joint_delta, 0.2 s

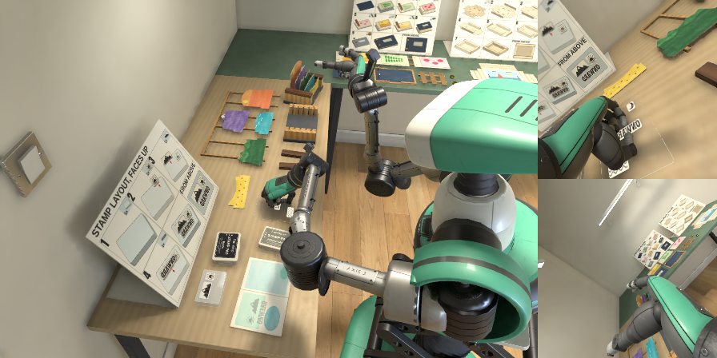R joints 48 13 -7 139 -53 -99 106, 491 -367 387, 94 -34 -1, -34 -94 -2, 96, tips 15 -12 123, 23 106 124, 6 106 125, -10 40 66, -21 39 60. L joints 89 0 -89 81 39 -91 96, 549 -115 -4, -2 -2 -100, -97 -26 3, 5, tips 18 -32 106, 18 -60 107, 6 -44 68, -10 -40 60, -21 -40 55. Torso joints 145. Base. Camera 262 630 878, 28 -66 -70, -92 -39 0

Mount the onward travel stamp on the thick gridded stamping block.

R501500500499500500500500t500500500i500500500m500500500r500500500l500500501 L490498541454568511437495t500494497i501508497m500500497r500499499l501499499 B500500500
